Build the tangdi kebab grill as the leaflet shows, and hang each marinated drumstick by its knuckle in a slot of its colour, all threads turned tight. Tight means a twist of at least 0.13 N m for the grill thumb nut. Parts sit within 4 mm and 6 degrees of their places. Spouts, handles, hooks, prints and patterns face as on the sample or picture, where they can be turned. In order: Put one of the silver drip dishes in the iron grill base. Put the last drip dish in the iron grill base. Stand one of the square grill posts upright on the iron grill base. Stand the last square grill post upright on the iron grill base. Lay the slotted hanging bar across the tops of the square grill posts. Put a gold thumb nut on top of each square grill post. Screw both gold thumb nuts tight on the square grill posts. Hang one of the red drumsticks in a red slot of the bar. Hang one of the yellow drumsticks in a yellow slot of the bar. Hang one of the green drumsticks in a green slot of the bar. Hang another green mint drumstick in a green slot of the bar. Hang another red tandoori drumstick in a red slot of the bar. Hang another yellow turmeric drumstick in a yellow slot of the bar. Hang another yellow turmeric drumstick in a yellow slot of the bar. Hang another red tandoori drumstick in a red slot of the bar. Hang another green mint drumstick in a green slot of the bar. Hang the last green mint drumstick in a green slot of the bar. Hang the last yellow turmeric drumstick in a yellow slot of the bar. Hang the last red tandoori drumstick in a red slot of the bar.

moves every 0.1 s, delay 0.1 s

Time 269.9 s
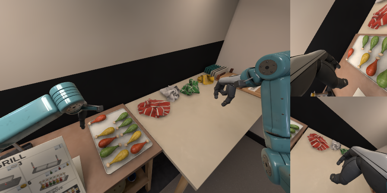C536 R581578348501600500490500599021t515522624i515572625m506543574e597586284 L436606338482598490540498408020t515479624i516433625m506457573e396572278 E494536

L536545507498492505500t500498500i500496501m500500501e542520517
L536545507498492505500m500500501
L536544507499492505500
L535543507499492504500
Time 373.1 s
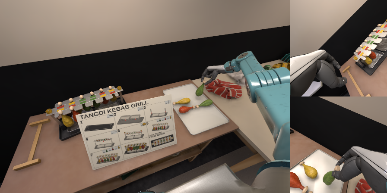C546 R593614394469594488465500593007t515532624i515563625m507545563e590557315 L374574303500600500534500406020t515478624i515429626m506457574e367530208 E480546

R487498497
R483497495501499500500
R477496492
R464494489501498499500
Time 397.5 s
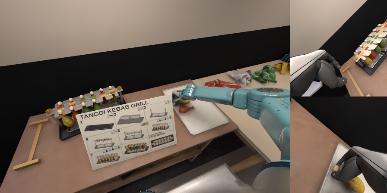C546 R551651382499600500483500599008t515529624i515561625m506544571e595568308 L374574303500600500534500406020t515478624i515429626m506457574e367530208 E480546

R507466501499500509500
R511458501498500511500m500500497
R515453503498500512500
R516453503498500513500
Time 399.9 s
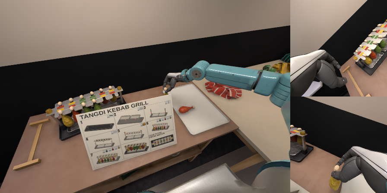C546 R523613374462591487467500594008t515530624i515561626m506546563e602555308 L374574303500600500534500406020t515478624i515429626m506457574e367530208 E480546

R445498485499493503500
R445498485500493503500
R445498485500493502500e470506516
R445498485500494502500e468504516
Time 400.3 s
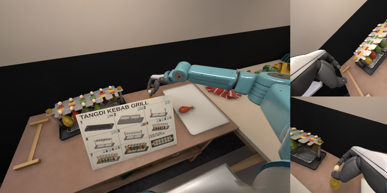C546 R500612367460590482458499591008t515530624i515561626m506546563e590559314 L374574303500600500534500406020t515478624i515429626m506457574e367530208 E480546

R445497485499494503500
R445498485499493503500
R444498485499493503500
R445499485500493502500
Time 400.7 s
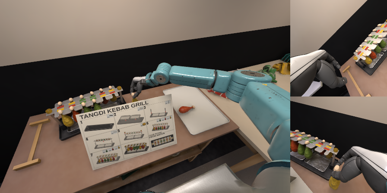C546 R477611360459588477449499586008t515530624i515561626m506546563e575562320 L374574303500600500534500406020t515478624i515429626m506457574e367529208 E480546

R445499484500493502500e457504507
R445499485500493503500e455502505
R446500488500494503500
R454502497500495502500
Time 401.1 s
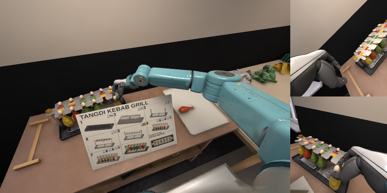C546 R454611354458587472441498581008t515530624i515561626m506546563e556563322 L374574303500600500534500406020t515478624i515429626m506457574e367530208 E480546

R463502507500497501500
R476502515500499501500
R486502516
R494502511
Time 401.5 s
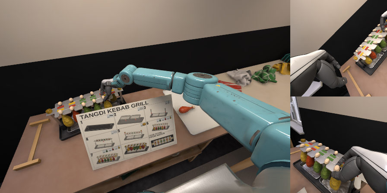C546 R442612359458586471439497579008t515530624i515561626m506546563e542564320 L374574303500600500534500406020t515478624i515429626m506457574e367530208 E480546

R498501504500500500500
hold
hold
hold
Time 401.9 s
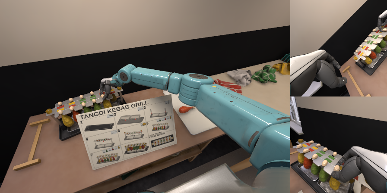C546 R442612360458586471439497579008t515530624i515561626m506546563e540564320 L374574303500600500534500406020t515478624i515429626m506457574e367530208 E480546

hold
hold
R501501500
R501502500t500506499i501494498
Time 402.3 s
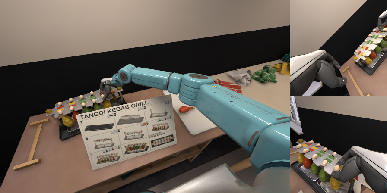C546 R442613360458586471439497579008t515530624i515561626m506546563e540564320 L374574303500600500534500406020t515478624i515429626m506457574e367530208 E480546

R501502500t500502500i500498500
Rt500499500i500501500
Rt500499500i500502500
Rt500498500i500502500
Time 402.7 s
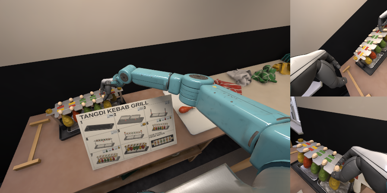C546 R442613360458586471439497579011t515528624i515563626m506546563e540565320 L374574303500600500534500406020t515478624i515429626m506457574e367530208 E480546

Rt501498500i500502500
Rt500494500i499507500m500500502
Rt500493500i500508500m500498506
Rt500495500m500499504
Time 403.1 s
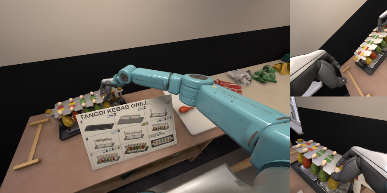C546 R442613360458586471439497579018t515523624i515568626m506545565e540564320 L374574303500600500534500406020t515478624i515429626m506457574e367530208 E480546

Rt500499500m500499507
Rm500500506
hold
R500498500
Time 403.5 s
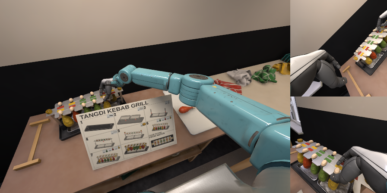C546 R442613360458586471439497579020t515522624i515572626m506544573e540564320 L374574303500600500534500406020t515478624i515429626m506457574e367530208 E480546

R500488500m500500501
R504477501m500500501
R521478503500501499500
R540485505501502498500e542489508
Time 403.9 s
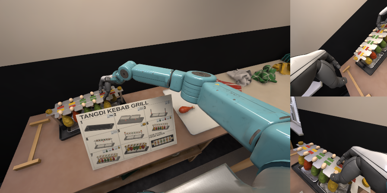C546 R448606361459586471439497579020t515522624i515572626m506544574e545561322 L374574303500600500534500406020t515478624i515429626m506457574e368530208 E480546

R552494505501503498500e551492506
R555498505501503498500e552495501
R555503505500503498500e549498496
R554504505500503498500e546498493
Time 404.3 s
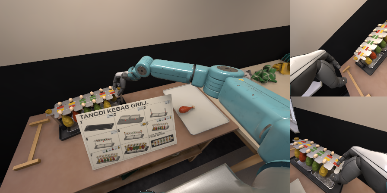C546 R467605363460588474443498582020t515522624i515572626m506544574e566559322 L374574303500600500534500406020t515478624i515429626m506457574e367530208 E480546

R555507505500503498500e544498491
R555510505500503498500
R554514505500503498500
R553515505500503498500
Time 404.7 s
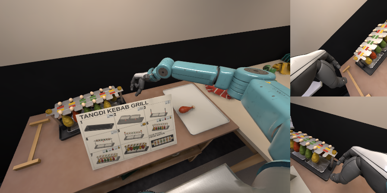C546 R490609365461589477447498585020t515522624i515572626m506544574e584559317 L374574303500600500534500406020t515478624i515429626m506457574e367530208 E480546

R552516505501503498500
R552516506501503498500
R553516506500503498500
R553516505500503498500e526495483
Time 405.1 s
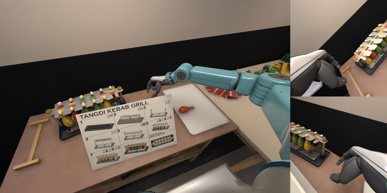C546 R512615367462590480451499587020t515522624i515572626m506544574e597559310 L374574303500600500534500406020t515478624i515429626m506457574e367530208 E480546

R553517505501503497500e523495484
R552517505501503497500e521496484
R552517505500503498500
R553516505500503498500
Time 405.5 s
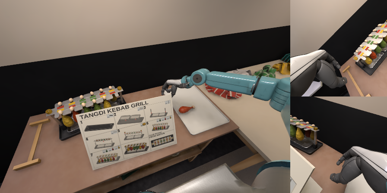C546 R535622369464592482454500589020t515522624i515572626m506544574e607557303 L374574303500600500534500406020t515478624i515429626m506457574e367530208 E480546

R553516505501503498500
R553517505501503498500
R552517505501503498500
R552516505501503498500
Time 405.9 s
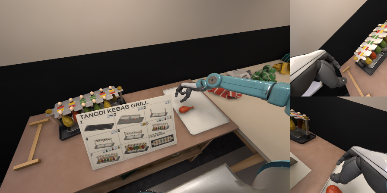C546 R557629372466593485459500591020t515522624i515572626m506544574e612558297 L374574303500600500534500406020t515478624i515429626m506457574e367530208 E480546

R552516505501503498500
R550516505501503498500
R540513504500502498500
R528509503500502498500
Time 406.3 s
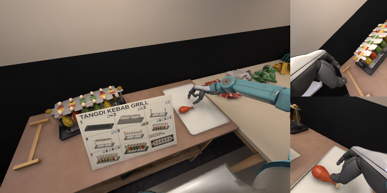C546 R577636374467594487462500593020t515522624i515572626m506544574e613560295 L374574303500600500534500406020t515478624i515429626m506457574e367530208 E480546

R515505502
hold
hold
hold
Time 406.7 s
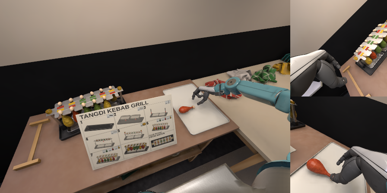C546 R581637374468594487463500593020t515522624i515572626m506544574e613561295 L374574303500600500534500406020t515478624i515429626m506457574e367530208 E480546

hold
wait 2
R501510500
R501520500
R500527499e489515506
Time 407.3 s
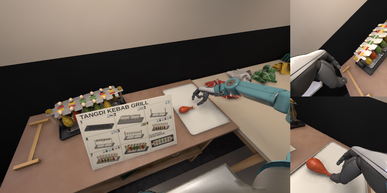C546 R581641374468594487463500593020t515522624i515572626m506544574e611564295 L374574303500600500534500406020t515478624i515429626m506457574e367530208 E480546

R501527500e487516506
R501525500e487517505
R500522499e488516504
R500514500e492510502
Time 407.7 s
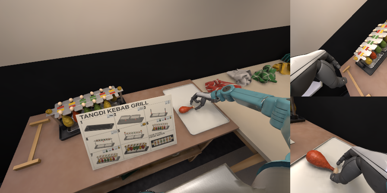C546 R581651374468594487463500593020t515522624i515572626m506544574e606571297 L374574303500600500534500406020t515478624i515429626m506457574e367530208 E480546

R500505500e497504501
hold
Rt500503500i500496500
Rt500505500i500494500
Rt500505500i500494500
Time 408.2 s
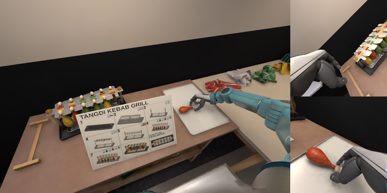C546 R581653374468594487463500593018t515524624i516570626m506544574e605572298 L374574303500600500534500406020t515478624i515429626m506457574e367530208 E480546

Rt500505500i500493500
Rt500505500i500494500
Rt500504500i500493500
Rt500500499i500497499
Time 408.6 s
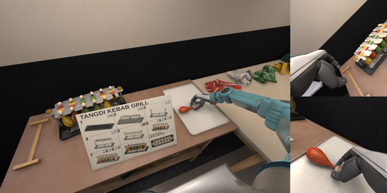C546 R581653374468594487463500593010t515529625i515563626m506544574e605572298 L374574303500600500534500406020t515478624i515429626m506457574e367530208 E480546

Rt500504499i501494498m500500499
R500501500500500501500t500508498i501491497m500500497
R500500500i501492498
R500499500500499499500t500509498m500500497
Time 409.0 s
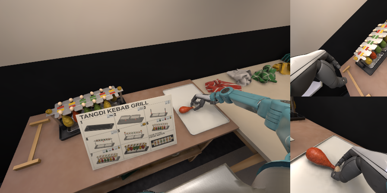C546 R581653374468594487463500593009t515529624i515561625m506544572e605572298 L374574303500600500534500406020t515478624i515429626m506457574e367530208 E480546

R499492500502500496500m500500497
R497483499503500492500t500507498i501493498m500500497
R495473498505500488500t501505499i501496499m500500497
R493468497506500485500i501494498m500500497
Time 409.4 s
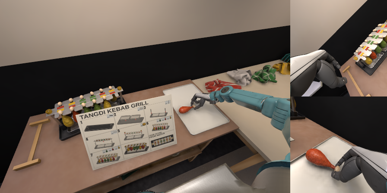C546 R581648374476596490463500593008t515529624i515561626m507544569e611564296 L374574303500600500534500406020t515478624i515429626m506457574e367530208 E480546

R491467496506500486500t501507498m500500497e515462498
R490470496505500487500i501493498m500500497
R489470495505500486500t501509498i501492498
R487468495506500484500m500501498
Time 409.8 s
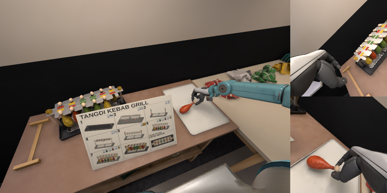C546 R578635372496600498463500593008t515530624i516561625m507544565e616551294 L374574303500600500534500406020t515478624i515429626m506457574e367530208 E480546

R486466496507500483500m500501498
R485465496507500483500
R483464496507502483500
R479462498506505484500
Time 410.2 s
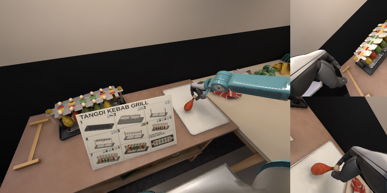C546 R573621371520598508463500593008t516530624i515561626m507545563e617548293 L374574303500600500534500406020t515478624i515429626m506457574e367530208 E480546

R474461501504509487500
R470462505502513490500
R471467506501514493500
R477474505501512495500
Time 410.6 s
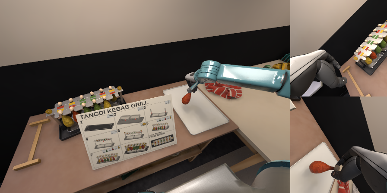C546 R562605372537592509476500597008t516530624i515561626m507545563e608549304 L374574303500600500534500406020t515478624i515429626m506457574e367530208 E480546

R485483503501508496500e482496517
R493492501
hold
hold
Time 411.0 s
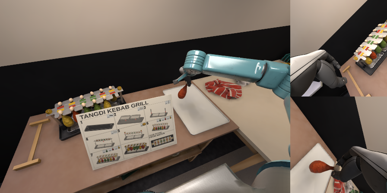C546 R557599372542590506486500599008t516530624i515561626m507545563e603548308 L374574303500600500534500406020t515478624i515429626m506457574e367530208 E480546

hold
hold
hold
hold
B500504503
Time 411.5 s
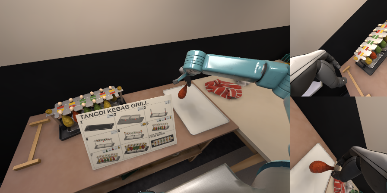C546 R557599372542590506486500599008t516530624i515561626m507545563e603548308 L374574303500600500534500406020t515478624i515429626m506457574e367530208 E480546

B500516514
B500531528
Rt499507498 B500542538
B500543539
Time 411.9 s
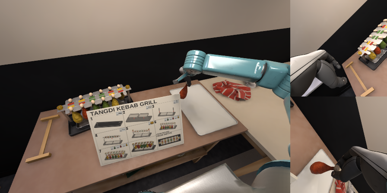C546 R557599372542591506486500599008t516530624i515561626m507545563e603548308 L374574303500600500534500406020t515478624i515429626m506457574e367529208 E480546

B501533530
B501517516
B501510510
B503519518
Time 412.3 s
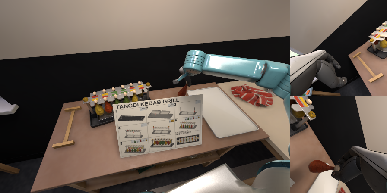C546 R557599372542590506486500599008t515530624i515561626m507545563e603548308 L374574303500600500533500406020t515478624i515429626m506457574e367530208 E480546

B505533532
B505542539
B505540537
B504527525
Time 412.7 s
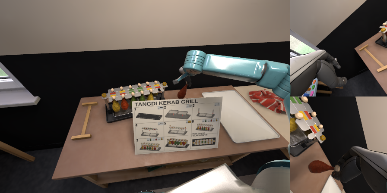C546 R557599372543590506486500599008t514530624i515561626m507545563e605548308 L374575303500600500534500406020t515478624i515429626m506457574e369530208 E480546

B502510510
Rt501508498
hold
hold
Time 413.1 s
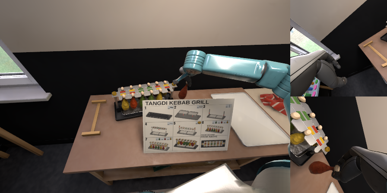C546 R557599372542590506486500599008t515530624i515561626m507545563e603548308 L374574303500600500534500406020t515478624i515429626m506457574e367530208 E480546

hold
hold
hold
hold
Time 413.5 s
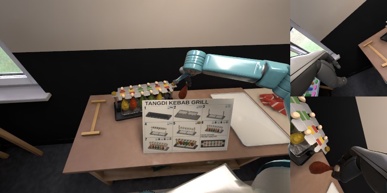C546 R557599372542590506486500599008t515530624i515561626m507545563e603548308 L374574303500600500534500406020t515478624i515429626m506457574e367530208 E480546

hold
R496510501501502500500
R492520502501504500500
R483527500501505500500
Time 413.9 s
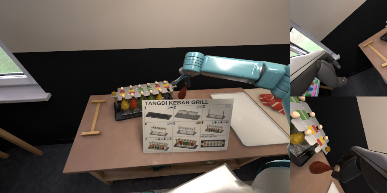C546 R555603373542590506488499599008t515530624i515561626m507545563e601550310 L374574303500600500534500406020t515478624i515429626m506457574e367530208 E480546

R473526498502505500500
R463518495501504500500
R458508496
R464503503500500500500t502508498
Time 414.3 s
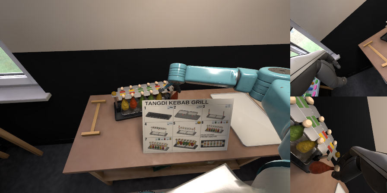C546 R542611372543590504494498600008t515530624i515561626m507545563e589556316 L374574303500600500534500406020t515478624i515429626m506457574e367530208 E480546

R474503513e474502511
R485503517e481499508
R492502516
R497501510
